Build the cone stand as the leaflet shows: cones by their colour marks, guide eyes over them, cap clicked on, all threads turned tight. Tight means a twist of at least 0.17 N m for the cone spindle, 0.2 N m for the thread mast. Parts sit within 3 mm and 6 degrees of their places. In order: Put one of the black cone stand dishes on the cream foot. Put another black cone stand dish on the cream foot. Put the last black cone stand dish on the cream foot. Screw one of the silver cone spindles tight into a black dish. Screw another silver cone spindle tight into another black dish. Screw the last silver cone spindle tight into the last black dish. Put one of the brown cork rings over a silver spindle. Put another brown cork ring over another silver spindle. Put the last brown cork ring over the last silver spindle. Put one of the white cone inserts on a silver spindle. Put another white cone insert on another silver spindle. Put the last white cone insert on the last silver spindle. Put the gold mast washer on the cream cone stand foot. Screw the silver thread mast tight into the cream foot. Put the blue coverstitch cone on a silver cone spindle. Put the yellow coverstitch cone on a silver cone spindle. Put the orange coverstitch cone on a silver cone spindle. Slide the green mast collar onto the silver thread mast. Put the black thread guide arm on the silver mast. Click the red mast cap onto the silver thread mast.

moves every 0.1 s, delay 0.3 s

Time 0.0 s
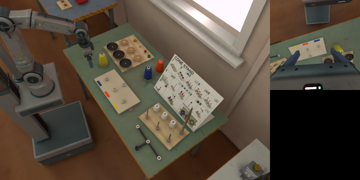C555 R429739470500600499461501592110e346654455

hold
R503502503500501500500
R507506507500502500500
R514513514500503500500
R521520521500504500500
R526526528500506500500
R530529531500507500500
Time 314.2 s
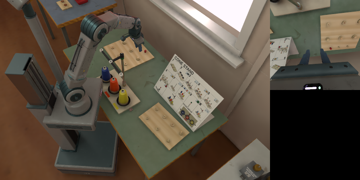C555 R508754511517598510447500585036e455652439

R515535542503501495500
R512535543503502495500
R510535544504502495500
R509535543504501495500
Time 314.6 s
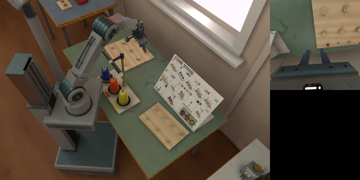C555 R516769529523596513448501586036e464664454

R508535541503501495500
R506534535502501496500
R505531528502501496500
R503524517
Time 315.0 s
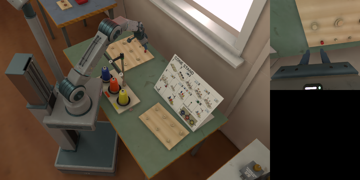C555 R520783547529594517450500587036e467679470

R502517509502500498500
R501508503
R500502501
hold
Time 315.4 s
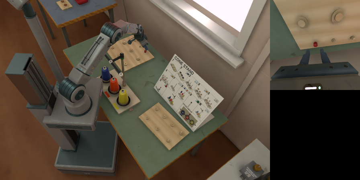C555 R521795557533593518451501587036e466693480

hold
R501505500
R501510501
R501516501
R500518501
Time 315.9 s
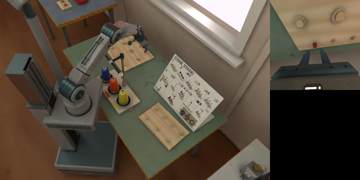C555 R522797557534592519451500587036e466695481

R500516500
R500512500
R500506500
hold
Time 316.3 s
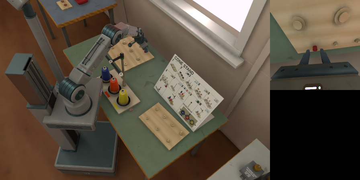C555 R522802558534592519451500587036e467698483

hold
R500500500500500500464
hold
hold
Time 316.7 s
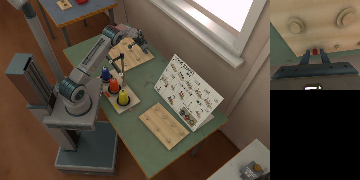C555 R522806558534592519451500587036e467700484

hold
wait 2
R500492499
R500483498
R497473492500502500500
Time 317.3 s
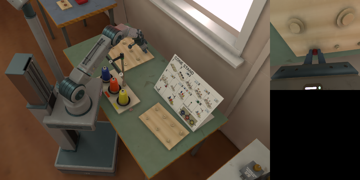C555 R522806558534592519451500587017e467700484

R492468484500504500500
R487463475500505500500e489458481
R485461467499506500500
R484461463499506500500
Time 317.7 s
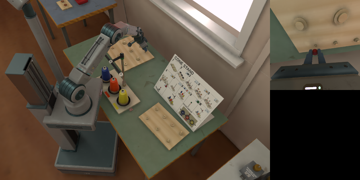C555 R521798556535592519453500588017e466695482

R482462463499506500500
R481463462500506501500
R482463461500506501500
R482464460499506500500
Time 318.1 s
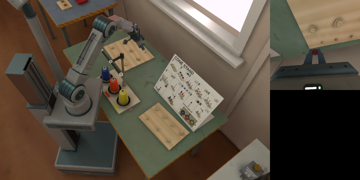C555 R514780540537592515461500592017e457672470

R482464460499506500500
R482464461499506500500
R482463461499506501500
R482464461499506501500
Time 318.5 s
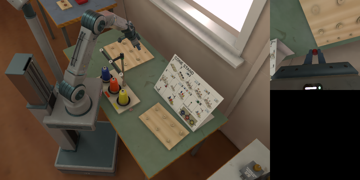C555 R507766526537592513468500595017e450660461

R482464461500506500500
R482464461500506500500
R481463461499506500500
R481463461499506500500
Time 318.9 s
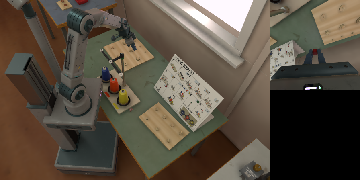C555 R500751510538592510476500597017e439648445

R482464461499507501500
R482465460499506501500
R482466461499506500500
R483471464500505500500
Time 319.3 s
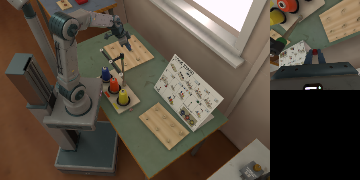C555 R492735493539592506485500599017e426640428

R485478470500505500500
R490490478
R494499486499502501500
hold
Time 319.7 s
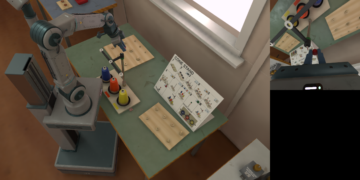C555 R485723477539592504493499600017e413638411

R500500498500501500500
hold
hold
hold
